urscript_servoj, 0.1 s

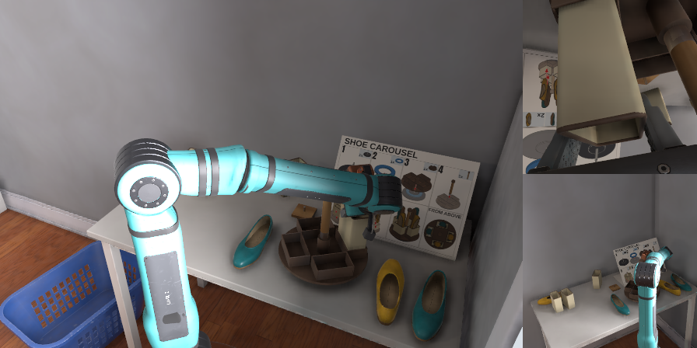R joints 63 -7 117 45 71 -99, 435 -398 164, 63 24 -74, -36 93 0, 54. Camera -599 -334 925, 83 17 -53, 20 -98 0
servoj([1.0922, -0.1184, 2.0368, 0.7821, 1.2369, -1.7334])
rq_move(131)

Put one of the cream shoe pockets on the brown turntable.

servoj([1.0912, -0.1146, 2.0472, 0.7858, 1.2258, -1.7426])
rq_move(158)
